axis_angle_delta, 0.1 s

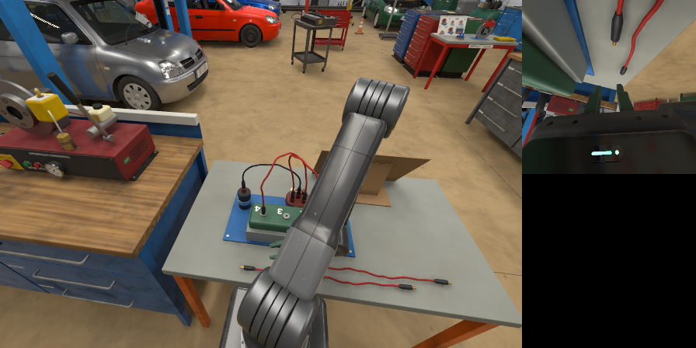R 316 27 89, 9 77 -63, -95 -13 -30, 28. Base. Camera -86 11 802, 74 11 -67, 14 -99 0

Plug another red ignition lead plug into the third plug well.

position: -1.8 1.7 -1.2; rotation: 0.05 0.76 -0.65 13.8
base: 0.0 0.0 0.0
